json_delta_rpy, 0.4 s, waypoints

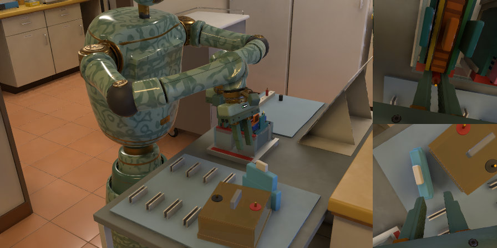R 599 -209 190, 23 -7 -97, -28 -96 1, 27. L 413 0 122, 0 0 -100, 100 -2 0, 11. Base. Camera 1043 -1094 725, -53 73 -43, 82 57 -5

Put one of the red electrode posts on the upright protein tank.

{"right": {"position": {"x": 0.0, "y": -0.1, "z": 0.0}}, "left": {"position": {"x": -0.5, "y": -0.3, "z": 4.2}, "grip": 0.23}, "base": {"forward": 0.2, "left": 0.2, "turn_left": 0.0}}
